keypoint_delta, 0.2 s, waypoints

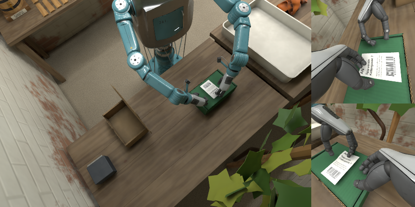R 153 1042 435, 27 77 58, 80 16 -58, 29, tips 15 24 124, 21 69 125, 5 67 124. L 258 1039 484, -16 97 20, 23 -16 96, 46, tips 15 -16 124, 21 -76 125, 4 -78 126. Base. Camera 1927, -11 93 36, 99 11 0

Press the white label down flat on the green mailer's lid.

R499509499492499503499502498t500499500i499500500m498505503 L501499499502498510499502498t500500500i500500500m499488503 B500500500
